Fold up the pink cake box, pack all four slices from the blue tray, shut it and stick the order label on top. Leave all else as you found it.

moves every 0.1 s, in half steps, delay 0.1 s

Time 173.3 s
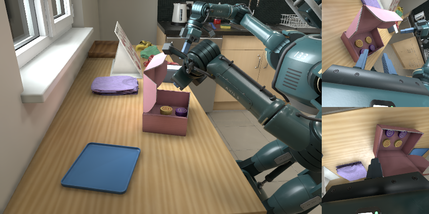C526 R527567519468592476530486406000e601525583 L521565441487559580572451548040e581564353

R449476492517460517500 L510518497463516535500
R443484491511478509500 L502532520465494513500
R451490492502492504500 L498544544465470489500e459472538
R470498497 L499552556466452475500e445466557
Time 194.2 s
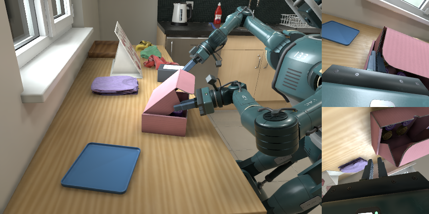C526 R525585517437572471509470405014e606532589 L517593450404527509507493599002e568570370

R424516507469480471500e446556485 L504518500503500516500
R420524485472484472500 L502510502503500510500
R415530467476488474500 L502504500
R412536459478492474500
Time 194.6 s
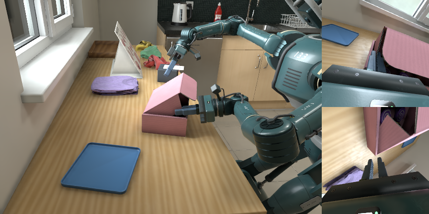C526 R507588516459575448511447416014e591543582 L518596450402518509508492599002e568573370

R421546449478494478500 L500502500
R442558437481494486500
R466562437487496493500
R487558443492498499500 L500500500500500500500
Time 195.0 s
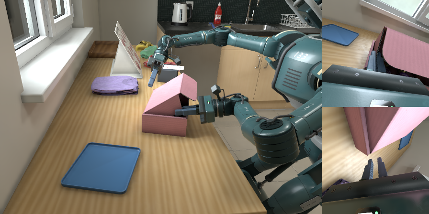C526 R493597506473571435507434425014e578552568 L518596450402518509508492599002e569574370

R503540460496500502500
R512520479
R512504495
R506502497500500500500
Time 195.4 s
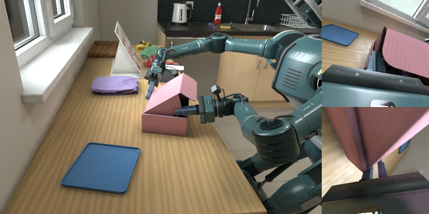C526 R493606497473569432507431428014e576558564 L518596450402518510508491599002e569574370

hold
hold
hold
L498502500500498500510
hold
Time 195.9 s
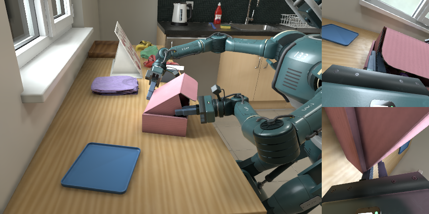C526 R493606496474569432508431428014e575558564 L518596450402518509508491599006e569574370

R500500500 L500500500
hold
L522494498500500498500e498492500
L558484495499500494500e500492498
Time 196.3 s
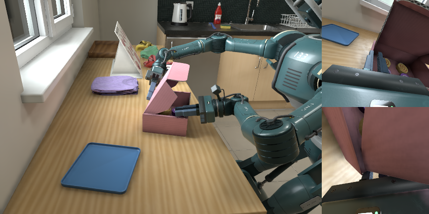C526 R493606496474569432508431428014e576558564 L518596449402518509507491599012e568574370

L566478494495504488500e503488490
L542482498488512481500e506474479
L526484500481524471500e517454462
L528480500476534458500e526428452
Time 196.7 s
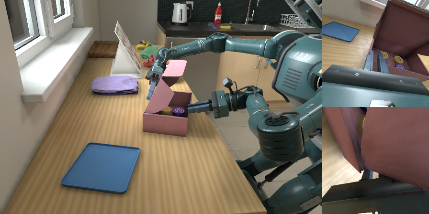C526 R493606497474569432507431428014e576558565 L530592449407533516516498599012e570567366

L534476499472538450500
L538474501471542448500
L535466509470544454500
R500500500 L524450526471550464500
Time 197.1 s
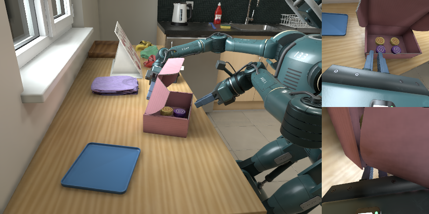C526 R493606497474569432507431428014e576558565 L537587449429565528542507590012e575554359

L512434547472556472500
L503420562472560480500
L498418570475562486500
L492420571475564488500
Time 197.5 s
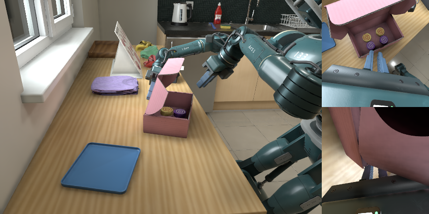C526 R493606497474569432508431428014e576558565 L539572459457583535577514563012e572541364

L476438572479562486500
L450466575484558483500
L436490570488552483500
L435500562490544483500
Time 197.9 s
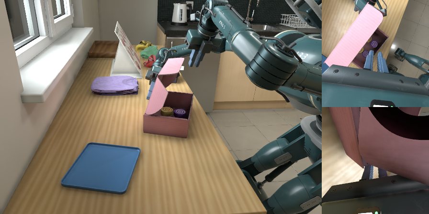C526 R493606497474569432507431428014e576558565 L530561477488593535598507516012e560535391

L437504556493540485500
L442506549495534488500
L449508543495528490500
L468506527497516494500
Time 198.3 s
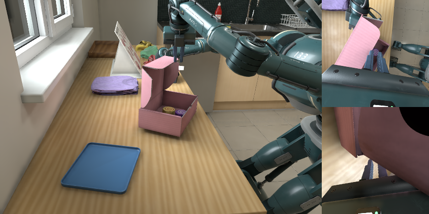C526 R493606497474568432507431428014e576558565 L519561487506595531600497491012e558535409

L487504509498506500500
hold
hold
R486494521 L517490490500498500528
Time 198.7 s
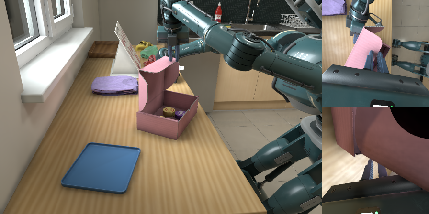C526 R493606496474568432507431428014e576558564 L517561489509595530599495486012e558535419

R476484542500502500500 L534480481500498502500e500486454
R488478543500508496500 L534488475501494506500
R510472541499518492500 L527506470501488512500
R527464554499528488500 L528524457502482518500
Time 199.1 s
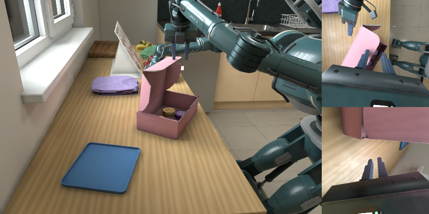C526 R491603504472569433503431428014e576557565 L523559485505595530599499489039e558533411

R536452567501536484500 L536532447502476524500
R544444570500540480500 L531538443502466518500
R548436566500542478500 L517544446501454510500
R551430554500544478500e560428539 L496554454500444496500
